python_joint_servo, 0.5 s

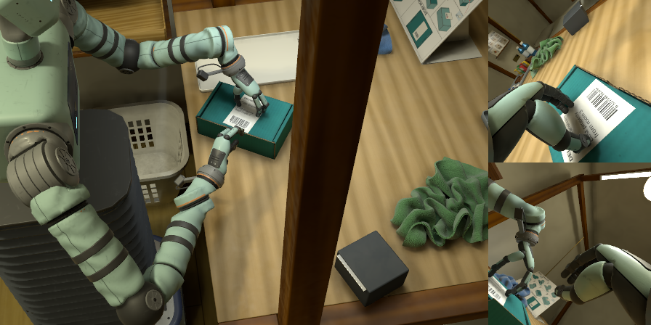R joints 31 48 -61 115 -86 -30 141, 432 -21 958, 61 67 -42, 23 35 91, 13, tips 13 26 105, 18 52 105, 3 53 105. L joints 28 22 -14 105 67 -99 20, 490 140 881, 0 1 -100, -75 66 0, 48, tips 13 -9 104, 18 -70 105, 3 -69 105. Torso joints 274. Base. Camera 309 -953 2082, 9 60 -79, 99 -17 -1
right.servo_j([0.539, 0.830, -1.069, 2.001, -1.509, -0.518, 2.467])
right.gripper.move(0.013)
right.move_thumb(0.013, 0.026, 0.105)
right.move_index(0.018, 0.052, 0.105)
right.move_middle(0.003, 0.053, 0.105)
left.servo_j([0.486, 0.382, -0.243, 1.839, 1.178, -1.728, 0.346])
left.gripper.move(0.048)
left.move_thumb(0.013, -0.009, 0.104)
left.move_index(0.018, -0.070, 0.105)
left.move_middle(0.003, -0.069, 0.105)
torso.move(0.274)
base.move(0.000, 0.000, 0.000)

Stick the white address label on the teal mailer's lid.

right.servo_j([0.537, 0.831, -1.068, 2.007, -1.505, -0.518, 2.461])
right.move_index(0.017, 0.052, 0.105)
right.move_middle(0.002, 0.052, 0.105)
left.servo_j([0.480, 0.369, -0.284, 1.924, 1.174, -1.795, 0.455])
left.move_middle(0.003, -0.070, 0.106)
